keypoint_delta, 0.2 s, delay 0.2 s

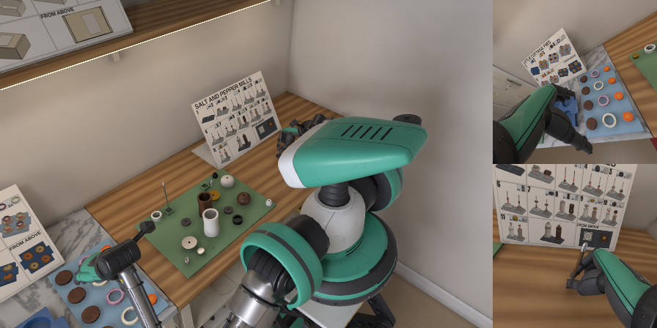R 149 978 1235, -39 90 -19, -44 0 90, 0, tips 15 40 125, 16 56 125, 7 44 65, -10 42 57, -22 42 52. L -334 798 481, 0 100 0, 88 0 -47, 96, tips 15 12 123, 21 -106 124, 4 -106 125, -13 -107 122, -28 -104 102. Base. Camera 1037, 0 65 76, 100 0 0

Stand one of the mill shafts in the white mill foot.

R500482500500500500500500500t501509497i501492497m500500500r500499501l500500500 B500500500
